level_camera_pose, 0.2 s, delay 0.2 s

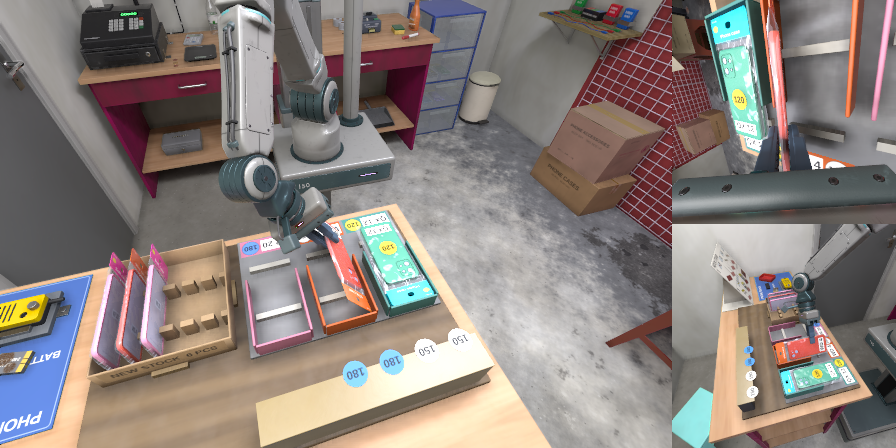R -17 494 424, 53 83 16, -79 56 -24, 10. Base. Camera 595, -1 73 69, 100 1 0
R496624356553583516421556476010 B500500500

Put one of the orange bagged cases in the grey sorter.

R497626356553583516421556476045
